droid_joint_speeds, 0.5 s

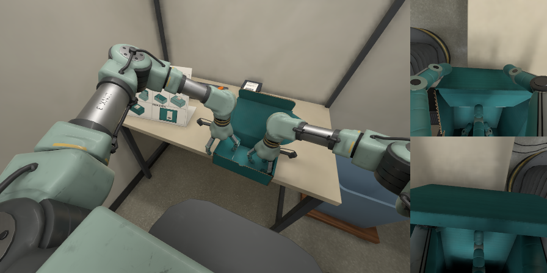R joints 84 11 -106 77 110 -83 -62, 542 -21 16, 4 2 -100, -89 45 -3, 42, tips 0 -28 145, 27 16 143, -24 14 145. L joints 100 29 -121 96 112 -72 -60, 527 164 64, 8 1 -100, 83 56 7, 98, tips 0 54 147, 50 -29 147, -51 -29 146. Torso joints 338. Base. Camera 94 34 594, 62 29 -73, 42 -91 0

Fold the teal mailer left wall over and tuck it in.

[0.00, 0.00, 0.00, 0.00, 0.00, 0.00, 0.00, 0.68, 0.000, 0.000, 0.000, 0.000, 0.000, 0.000, 0.000, 0.000, 0.000, -0.03, 0.02, 0.01, 0.09, -0.36, 0.12, 0.12, 0.61, 0.000, -0.021, 0.000, -0.019, 0.011, 0.001, 0.023, 0.014, 0.001, 0.000, 0.000, 0.000, 0.000]
